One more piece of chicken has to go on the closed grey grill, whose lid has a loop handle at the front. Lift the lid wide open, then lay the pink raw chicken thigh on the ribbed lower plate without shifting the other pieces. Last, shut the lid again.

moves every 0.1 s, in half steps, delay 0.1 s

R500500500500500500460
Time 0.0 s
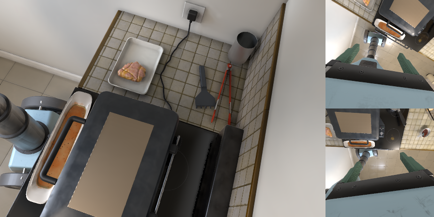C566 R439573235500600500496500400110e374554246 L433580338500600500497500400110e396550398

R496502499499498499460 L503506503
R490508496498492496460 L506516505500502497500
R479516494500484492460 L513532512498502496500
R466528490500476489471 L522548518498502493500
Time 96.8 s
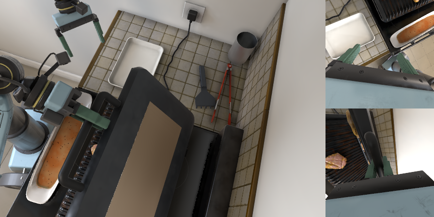C566 R481639294582552475549414484019e409646247 L453684378529585457417500444106e410605464

R471532511503500508500
R473530511
R480522506502498507500
R490514505
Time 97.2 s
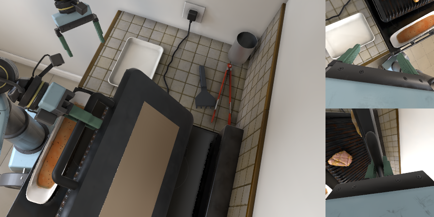C566 R476644295580554475552416484019e408648247 L452684378529585457417500444106e410605464

R494510503
R494510503502500504500
hold
hold
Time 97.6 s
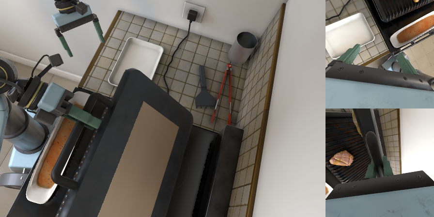C566 R476644295580555475552416483019e408649247 L453684378529585457417500444106e410605464

hold
R493510504
R483520506502500507500
R475532509503500508500
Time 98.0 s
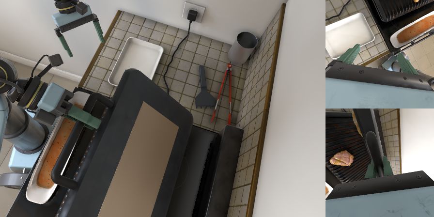C566 R475645295580555475552416483019e408649247 L453684378529585457417500444106e410605464

R472536509503500508500
R475534509503500508500
R482526508
R487520505
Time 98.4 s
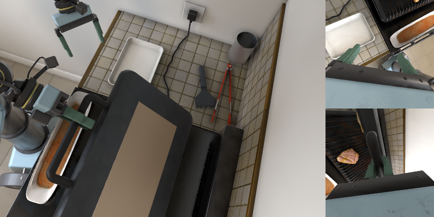C566 R471650297578558476555418482019e406651247 L453684378529585457417500444106e410605464

hold
hold
hold
hold
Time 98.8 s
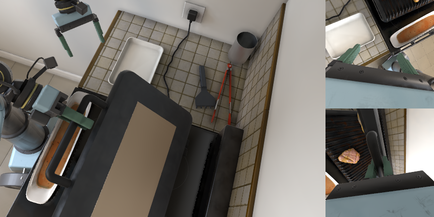C566 R470650297578558476555418482019e406652247 L453684378529585457417500444106e410605464

R494512503
R486524506502500507500
R476536508502500510500
R472542509502500510500
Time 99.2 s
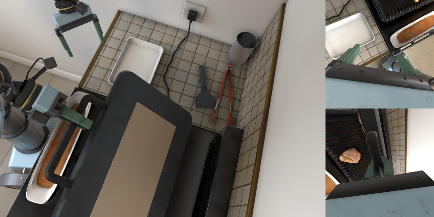C566 R469652298577559476556419482019e406652247 L453684378529585457417500444106e410605464

R476540508503500508500
R483532506503500508500
R490522505
hold
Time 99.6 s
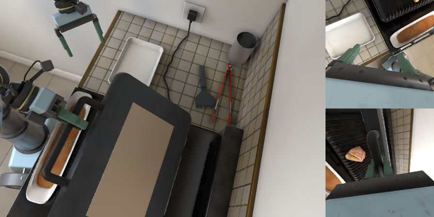C566 R465657299576561476558420482019e404655247 L452684378529585457417500444106e410605464

R494516503
hold
hold
hold
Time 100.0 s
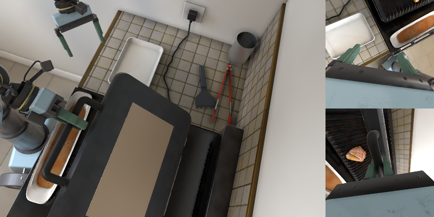C566 R465657299576561476558421482019e404655247 L452684378529585457417500444106e410605464

R494516503
R486528506502498507500
R479540508503498508500
R476546508505500510500
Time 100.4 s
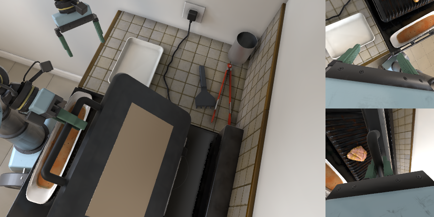C566 R464659299575561477559421482019e403656247 L453684378529585457417500444106e410605464

R479544508503500511500
R485534505
R492524503
hold
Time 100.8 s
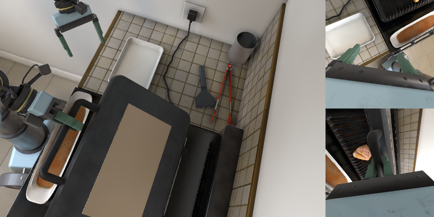C566 R461664300574564477561423481019e401659247 L452684378529585457417500444106e410605464

hold
R494518503
R494520503
hold
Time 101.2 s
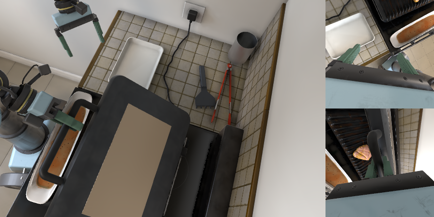C566 R461664300574564477561423481019e401659247 L452684378529585457417500444106e410605464

hold
R494516503
hold
hold
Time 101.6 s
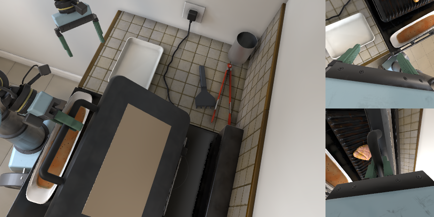C566 R461664300574564477561423481019e401659247 L452684378529585457417500444106e410605464

R494518503
hold
R494518503
hold
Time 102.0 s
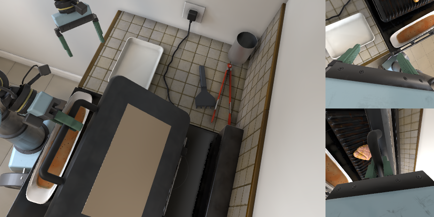C566 R461664300574564477561423481019e401659247 L452684378529585457417500444106e410605464

hold
hold
R494516503
R493518504502500507500
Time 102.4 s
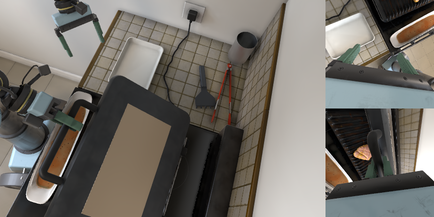C566 R460664300574564477561423481019e401659247 L452684378529585457417500444106e410605464

R487528505503500508500
R483538506503500508500
R482542508503500508500
R483542506505500510500
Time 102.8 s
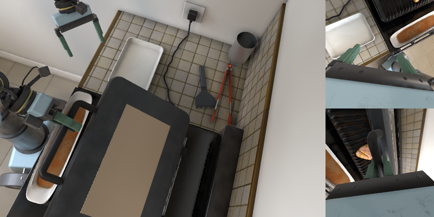C566 R459668301573565477562424480019e400660247 L452684378529585457417500444106e410605464

R487534505503500508500
hold
R494518503
hold
